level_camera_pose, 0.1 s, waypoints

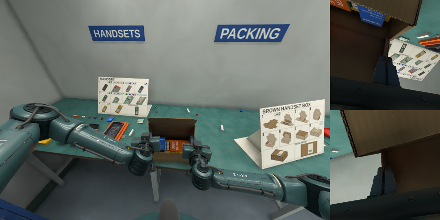R 139 431 371, 10 27 96, -99 -5 12, 2. L -76 408 373, -1 43 90, -100 4 -4, 2. Base. Camera 552, 0 57 82, 100 0 0
R535608343510527596401495512002 L481602343499543590400504496002 B500500500

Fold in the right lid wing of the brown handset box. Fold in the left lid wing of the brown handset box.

R536613341504512599400499504000 L481606341501528596400504500000 B501500500
